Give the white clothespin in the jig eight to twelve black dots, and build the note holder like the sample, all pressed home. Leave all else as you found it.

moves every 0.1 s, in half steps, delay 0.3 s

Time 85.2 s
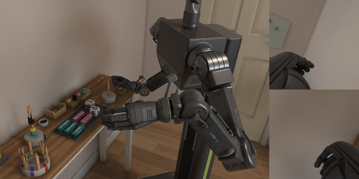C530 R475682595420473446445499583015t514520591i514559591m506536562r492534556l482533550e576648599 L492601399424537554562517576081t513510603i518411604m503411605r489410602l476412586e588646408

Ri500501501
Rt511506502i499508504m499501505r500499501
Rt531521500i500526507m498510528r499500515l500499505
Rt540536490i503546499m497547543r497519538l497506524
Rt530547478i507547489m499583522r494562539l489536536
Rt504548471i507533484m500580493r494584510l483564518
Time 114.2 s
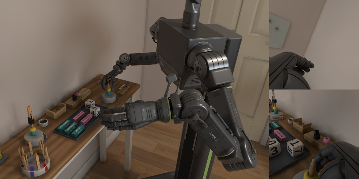C530 R469695591504583444400500493022t513521605i520555605m505556606r492534554l482533549e563646612 L492601399424537554562517576081t513510603i518411604m503411605r489410602l476412586e588646408

hold
hold
hold
R500500500
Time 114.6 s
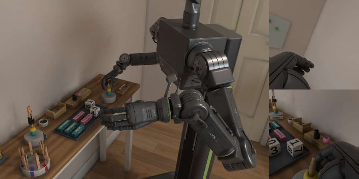C530 R469695591504583444400500494022t513521605i520555605m505556606r492534554l482533549e563646612 L492601399424537554562517576081t513510603i518411604m503411605r489410602l476412586e588646408

hold
hold
Rt500501500
R500498500t501500500m500499500
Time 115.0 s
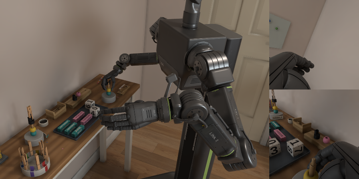C530 R469695591504583444400500494022t513521605i520554606m505556606r492534554l482533549e563646612 L492601399424537554562517576081t513510603i518411604m503411605r489410602l476412586e588646408

Rt500499500i500501500m500501500
Rt500498500i500502500m500502500
Rt500497500i500503500m500503500
Rt500496500i500506500m500505500
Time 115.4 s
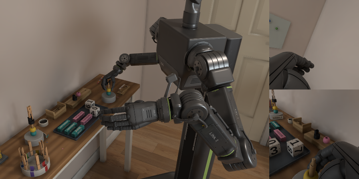C530 R469695591504583444400500494022t513520605i520554606m505556606r492534554l482533549e563646612 L492601399424537554562517576081t513510603i518411604m503411605r489410602l476412586e588646408

Rt500495500i500508500m500506500r500500501l500500501
Rt500497500
hold
Rr500499501
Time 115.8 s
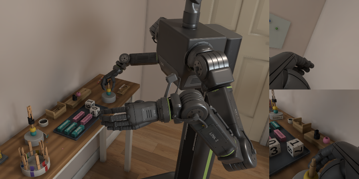C530 R469695591504583444400500494030t513517605i520559606m505561606r492534554l482533549e563646612 L492601399424537554562517576081t513510603i518411604m503411605r489410602l476412586e588646408

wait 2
R501492506
R500480514
R499468522
R498462527
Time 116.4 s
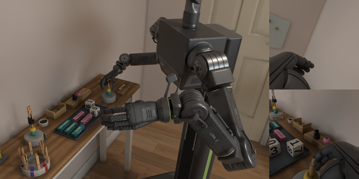C530 R469695591504583444400500494037t513515605i520564606m505564606r492534556l482533550e563646612 L492601399424537554562517576081t513510603i518411604m503411605r489410602l476412586e588646408

R497468523
R498480514
hold
hold
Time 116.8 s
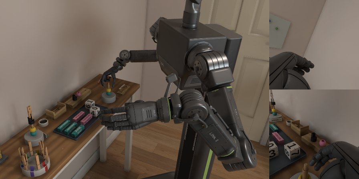C530 R469690595504583444400500494037t513514605i520564606m505564606r492534556l482533550e563644614 L492601399424537554562517576081t513510603i518411604m503411605r489410602l476412586e588646408

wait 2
Rt500498500i499503501m500496498
Rt500490500i498512501m499485489
Rt500481500i495519500m499474473
Rt500479498i495520497m500479465
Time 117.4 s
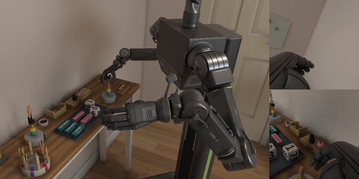C530 R469688596504583444400500494037t513514605i520564606m505564606r492534556l482533550e563643615 L492601399424537554562517576081t513510603i518411604m503411605r489410602l476412586e588646408

Rt500485498i495513497m501489473
Ri498505498
Rt500497499i498503499m501499495
Rm500500496
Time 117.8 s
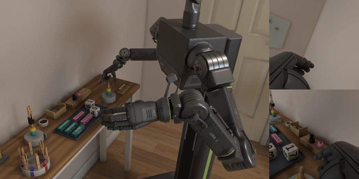C530 R469688596504583444400500494054t512495605i515585605m504537573r492534556l482533550e563643615 L492601399424537554562517576081t513510603i518411604m503411605r489410602l476412586e588646408

hold
R500498500500498500500t500507501i500497501
R500492498504492501500t500513501i500492501
R497484496509484505500t500515501i500489501
R495476495514474510500t500513500i500488500
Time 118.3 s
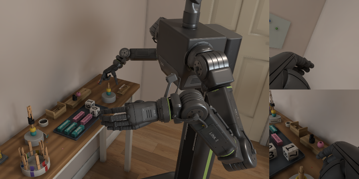C530 R469688596504583444400500494060t512490603i512589604m505536563r492534556l482533550e563643615 L492601399424537554562517576081t513510603i518411604m503411605r489410602l476412586e588646408

R493470491516466512500t500513500i500487500
R493466491518460514500t500514500i500487500
R492466489520460513500t500514500i500487500
R490468489520460515500i500488500
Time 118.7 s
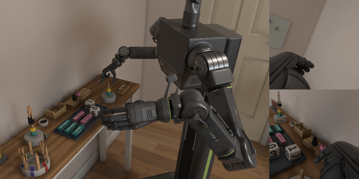C530 R468686595506586450402497483036t513507604i512575605m505536563r492534556l482533550e562642617 L492601399424537554562517576081t513510603i518411604m503411605r489410602l476412586e588646408

R484470486520460515500t500499500i500496500
R473474484518460514500t501511497i502487497m500500499r500500499l501500499
R458484478518460514500t500501500i500498500m500501500r499500500l501500500
R429500466518460514500t500502501i500498501
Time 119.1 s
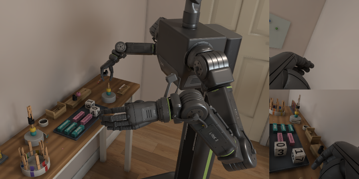C530 R467680594510592463409493459013t512522605i513560605m505536562r492534556l482533550e557639621 L492601399424537554562517576081t513510603i518411604m503411605r489410602l476412586e588646408

R403514453520460515500t500503500i500498500
R384524448520460515500t503525490i504476490m500500498r500501498l500500499
R379526446520460515500t500505499i500496499m500499500r501500500l500500501
R378526449520460515500t499492502i499507503m500500501l500500501
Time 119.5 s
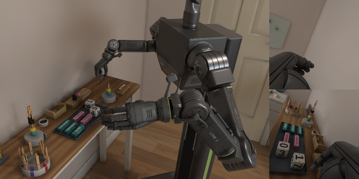C530 R458679590510597476422492437009t513524605i513556605m505537562r491533556l482533550e546637626 L492601399424537554562517576081t513510603i518411604m503411605r489410602l476412586e588646408

R382528450520462515500m500500501r500500501
R393532454518466516500
R410538460516470514500
R442538472
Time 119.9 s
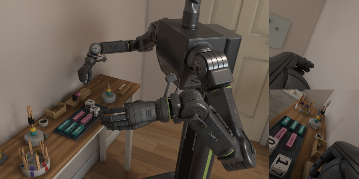C530 R436684581506599490441496420002t513529604i513551605m505537562r492534555l482533550e520635625 L491601399424537554562517576081t513510603i518411604m503411605r489410602l476412586e588646408

R473534484505490505500
R495522493
R502510498
hold
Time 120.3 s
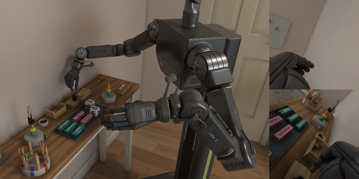C530 R421690576501600500454500411008t512524604i513553606m505537563r492534556l482533550e502639615 L491601399424537554562517576081t513510603i518411604m503411605r489410602l476412586e588646408

hold
hold
R502518500
R502536500
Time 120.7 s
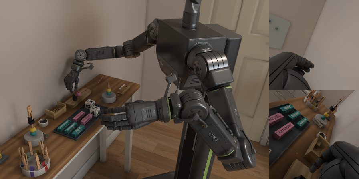C530 R421692576500600500455500411008t512524604i513553606m505537563r492534556l482533550e501640613 L492601399424537554562517576081t513510603i518411604m503411605r489410602l476412586e588646408

R502546500
R502540500
R502526500
hold
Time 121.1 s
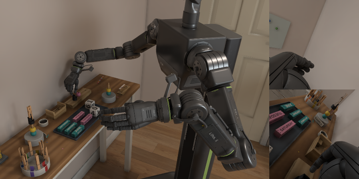C530 R421696575500600500455500411008t512524604i513553606m505537563r492534556l482533550e501641612 L492601399424537554562517576081t513510603i518411604m503411605r489410602l476412586e588646408

hold
hold
hold
hold
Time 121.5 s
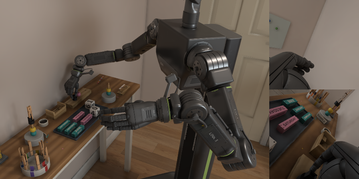C530 R421701575500600500455500411008t512524604i513553606m505537563r492534556l482533550e500643610 L492601399424537554563517576081t513510603i518411604m503411605r489410602l476412586e588646408

hold
R504498501
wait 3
Rt500503500i500497500
Rt501505499i501495499l500500499
Rt502521493i503480492m500500498r500500498l500500498
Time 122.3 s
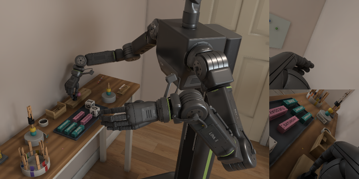C530 R421701575500600500455500411008t512524604i513553606m505537563r492534556l482533550e501643610 L492601399424537554563517576081t513510603i518411604m503411605r489410602l476412586e588646408

Rt500503500i500498500m500499500r501500500l501500500
Rt501513495i502487495m500500499r500500499l501500499
Rt504527486i506473484m500500497r500500498l500500498
R500496500t505533480i508468478m500500497l500500498
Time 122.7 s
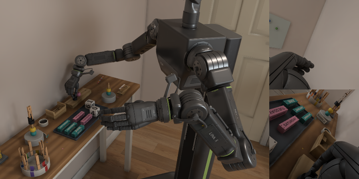C530 R421701575500600500455500411000t513531603i514547604m505537561r492534555l482533549e501643610 L492601399424537554563517576081t513510603i518411604m503411605r489410602l476412586e588646408

R502484500t504528484i506471482m500500497r500500498l500500498
R502468500t504526486i506473484m500500497r500500498l501500498
R502450502t503523489i505476487r500500498
R506438503t502520491i504479489m500500497r500500498l500500498
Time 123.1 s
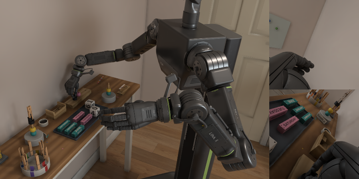C530 R421701575500600500455500411000t513532603i514547604m505536559r492534553l482533548e501643610 L492601399424537554563517576081t513510603i518411604m503411605r489410602l476412586e588646408

R528434510t502516493i504482491r500500498
R553434519t502514494i503484493m500500498r500500498l500500498
R583436527498502500500t502512495i503486494m500500498r500501498l500501498
R599436532t502512496m500501498
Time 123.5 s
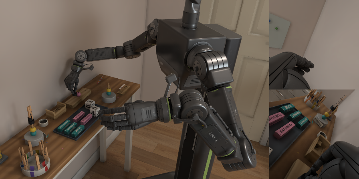C530 R422692576500600500455500411000t513532603i514547604m505537556r492534550l482533545e501641613 L492601399424537554563517576081t513510603i518411604m503411605r489410602l476412586e588646408

R614440534t502513496i502485494e596448567
R618446534t502515495i501484493r499501499l500501499e608468547
R622454535t502515494i501485493e621492527
R623462539t502514494i502487494
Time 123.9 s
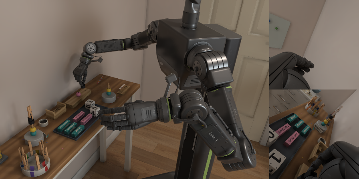C530 R435681580499600500454499411000t513531603i516547605m505537553r492534548l482534543e512633625 L492601399424537554563517576081t513510603i518411604m503411605r489410602l476412586e588646408

R621480544t502512495i502488495r500501499
R613498541t502512496i502489496
R579514529502500498500t502513495i502488495
R542522514t502514495i502486494
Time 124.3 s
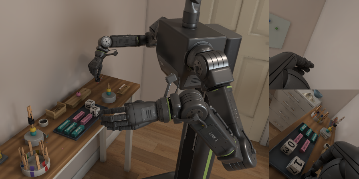C530 R456673585499600499454499411000t513531604i514547604m505538553r491535547l482535543e532630630 L492601399424537554563517576081t513510603i518411604m503411605r489410602l476412586e588645409

hold
R502510502
hold
hold
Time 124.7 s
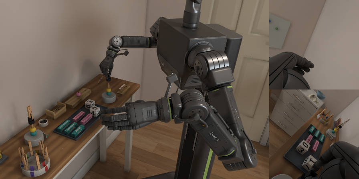C530 R469675589499600500454499411000t513531603i514547605m505538553r492536547l482535542e549632628 L492601399424537554562517576081t513510603i518411604m503411605r489410602l476412586e588645409

hold
R502504502494500501500
R503508504488500500500t502513496i502487495
R503512504488500500500
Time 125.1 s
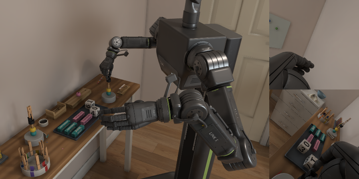C530 R469676590500600500454500411000t513531604i514547605m505538553r492536547l482535542e549632628 L492601399424537554563517576081t513510603i518411604m503411605r489410602l476412586e588645409

R502514502
R502514500t502511496i502489495
R502512500t502509497i502491497
Rt502507498i501493498
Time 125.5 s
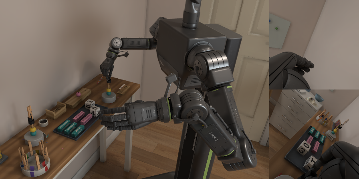C530 R469677590500600494454495411000t513531604i513547605m505538553r492536547l482535542e550633627 L492601399424537554563517576081t513510603i518411604m503411605r489410602l476412586e588645409

hold
Rt501506498i501492497
Rt501504499i501493498
Rt501503499i501495498m500500501r500500501l500500501
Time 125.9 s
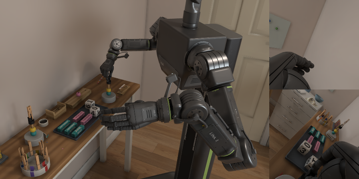C530 R469679590500600494454494411000t513531604i514548605m505538553r492536547l482535542e550634627 L492601399424537554562517576081t513510603i518411604m503411605r489410602l476412586e588645409

R500504502m500500502r500500502l500499502
R498508502497500496500t501502499
R499512504495500493500t501504499i501493498
R497514505493500491500t501509497i502488496
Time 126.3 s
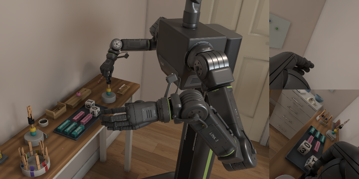C530 R469679590500600494454494411000t513531604i514548605m505538553r492536547l482535543e550634627 L492601399424537554562517576081t513510603i518411604m503411605r489410602l476412586e588645409

R497516505493500491500t502515495i503483493
Rm500500499r500500499l501501499
R499512504t502514495i503485493
Rt501511496i502486494m500500498r500500498l500501499
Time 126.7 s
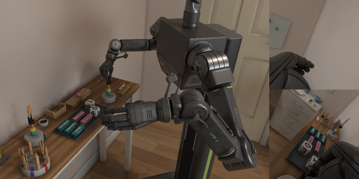C530 R469680590504600491454493411000t514531604i514547605m505538555r492536549l481534544e548634627 L492601399424537554562517576081t513510603i518411604m503411605r489410602l476412586e588645409

Rt500509497i500488495
hold
Rt501509497
Rt501510497r500501500
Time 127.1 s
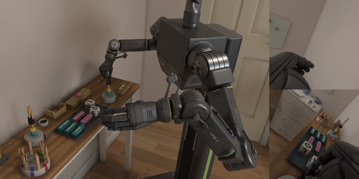C530 R469680590505599489454493411000t514532603i514547605m505538553r492536547l482535543e547634627 L492601399424537554562517576081t513510603i518411604m503411605r489410602l476412586e588645409

R500514502502500498500
R502520502i502487495
R502524502504500499500
R502526502504500499500
R502524502506500499500
R503528504
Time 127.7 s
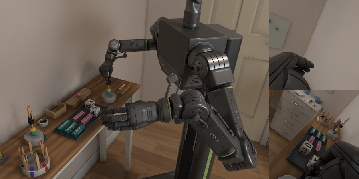C530 R469681590506599490454494411000t513532603i513548605m505538553r492536547l481535543e547634627 L492601399424537554562517576081t513510603i518411604m503411605r489410602l476412586e588645409

R501532504504500499500
R501534504
R501534504502500498500t501510496
Rt501511496i503483493
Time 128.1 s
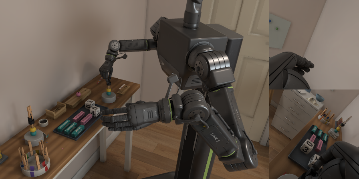C530 R469681590506600493454496411000t513533603i513548605m505538553r492536547l481535543e546634627 L493601398424537554562517576081t513510603i518411604m503411605r489410602l476412586e588645409

Rt501513495i503482492
Rt501517493i504478490
Rt501519492i504476488
Rt501522490i503473486
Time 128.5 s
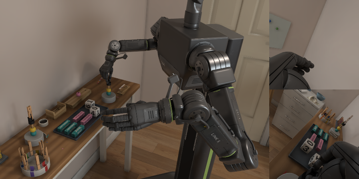C530 R469682590506600494454498411000t514533602i513549605m505538553r492536547l481535543e546633627 L493601398424537554562517576081t513510603i518411604m503411605r489410602l476412586e588645409

R501528506t501517493i502478490
R499514504500500500500t501506498i501492498
R498498502t501499500i501501500
R500482502t500498500i500502500
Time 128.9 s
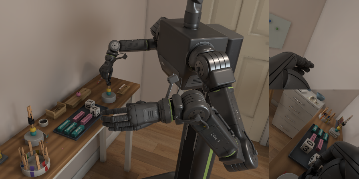C530 R469682590506600494454497411000t513534602i514549605m505538553r492536547l481535543e546634627 L493601398424537554562517576081t513510603i518411604m503411605r489410602l476412586e588645409

R500466500500500502500t500498500
R500456500t500498500i500502500
R500456500502502502500t500498500
R501470504504512501500t500498501i500503500m500500502r500500501l500500501e507486507
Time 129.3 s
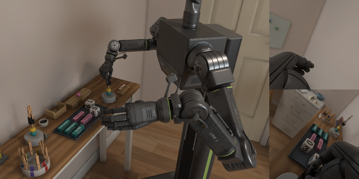C530 R469681590506600494454498411000t514532603i515551606m505538553r492536547l481535543e547634627 L492601399424537554563517576081t513510603i518411604m503411605r489410602l476412586e588646408

R497484508506522501500t499496501i499502500m500500505r500498503l500499503
R498494512508532503500t499496501r500498506l501498505
R496498515511538505500t499496501i498501500m500500505r500499503l500499503
R498498514513542504500t499497501m500500504r500500502
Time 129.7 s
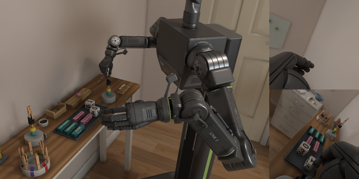C530 R468674590505600495452498412003t514529603i515553605m505538553r492536547l481535543e547632628 L492601399424537554562517576081t513510603i518411604m503411605r489410602l476412586e588645408

R496498515513544504500m500499503r500500502l500500501
R496500515513544504500m500499503
R496500515513544504500m500500502r500499503l501499502
R498500516513542504500r500500502l501500501
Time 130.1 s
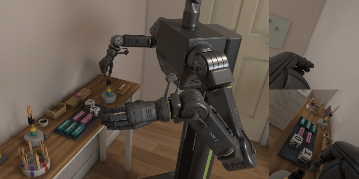C530 R468673593503600500435502424008t513525604i513555605m506537559r492535552l481534547e552631628 L492601399424537554562517576081t513510603i518411604m503411605r489410602l476412586e588645408

R498502516513542504500r500500501l500500501
R500504516513542504500l500500501
R504508518513544504500
R511514521513544504500
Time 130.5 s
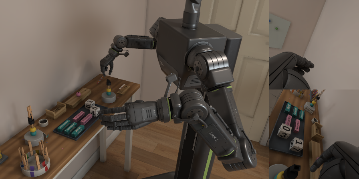C530 R467673596502600508417506444009t513524604i513555605m506537562r492534555l482533549e556633626 L492601399424537554562517576081t513510603i518411604m503411605r489410602l476412586e588645408

R519524524513542504500
R526532529513542504500
R532540530515542504500
R535542531515544504500
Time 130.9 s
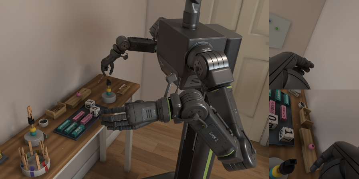C530 R467674599502599515405507468009t513524604i513555605m506537562r492534555l482533550e559637622 L492601399424537554562517576081t513510603i518411604m503411605r489410602l476412586e588645408

R537544531515544504500
R537544531513542504500
R537544531513542504500
R537544531513542504500
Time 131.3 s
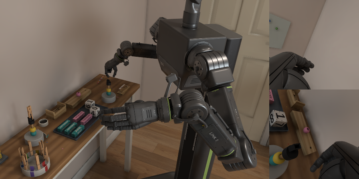C530 R473681604505598522400506494009t513524604i513555605m506537562r492534555l482533550e566643614 L492601399424537554562517576081t513510603i518411604m503411605r489410602l476412586e588645408

R535546531512542502500e526528438
R532550530512540502500e519514461
R528556528510534503500e513508476
R521550521508522501500e509500493
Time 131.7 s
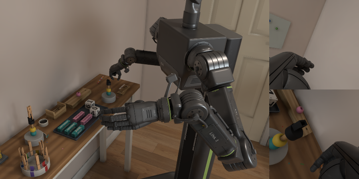C530 R479688610509596527402503520009t513524604i513555605m506537562r492534555l482533550e572649602 L492601399424537554562517576081t513510603i518411604m503411605r489410602l476412586e588645408

R512540514e504498501
R505522507e501496506
R503510504500500500500e501496504
Re500498502
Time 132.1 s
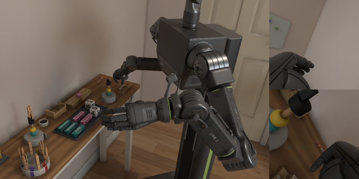C530 R484697614514594531409500540009t513524604i513555605m506537562r492534555l482533550e575651597 L492601399424537554562517576081t513510603i518411604m503411605r489410602l476412586e588645408

R500500500
hold
hold
hold
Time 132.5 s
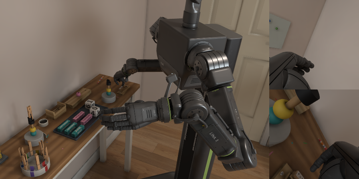C530 R485700615514594531409500542009t513524604i513555605m506537562r492534555l482533550e575650597 L492601399424537554562517576081t513510603i518411604m503411605r489410602l476412586e588645408

R498502502
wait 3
R501518504
R503534508
R503542510500498500500
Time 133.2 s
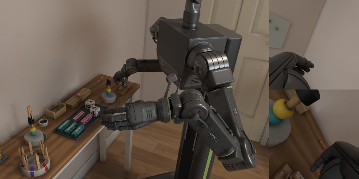C530 R485700615514594531409500542009t513524604i513555605m506537562r492534555l482533550e575650598 L492601399424537554562517576081t513510603i518411604m503411605r489410602l476412586e588645408

R503538508
R503524506
hold
R502504502
